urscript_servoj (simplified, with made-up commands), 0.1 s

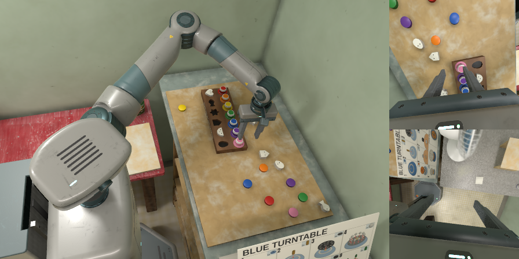R joints 14 134 11 97 138 -106 13, 345 -495 1340, 0 0 -100, 0 -100 0, 128. L joints 111 45 -115 105 -78 77 -41, 590 272 956, -1 0 -100, -99 11 1, 56. Torso joints 668. Base. Camera 167 -302 1888, 19 56 -81, 97 -24 6
right: servoj([0.2453, 2.3335, 0.1878, 1.6971, 2.4057, -1.8567, 0.2302])
right: rq_move(0)
left: servoj([1.9423, 0.7924, -2.0138, 1.8360, -1.3555, 1.3488, -0.7240])
left: rq_move(144)
set_torso([0.668])
set_base([0.000, 0.000, 0.0000])

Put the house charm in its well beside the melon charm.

right: servoj([0.2493, 2.3333, 0.1874, 1.6976, 2.4073, -1.8589, 0.2308])
left: servoj([1.8982, 0.6511, -1.9901, 1.6644, -1.3264, 1.3356, -0.7792])
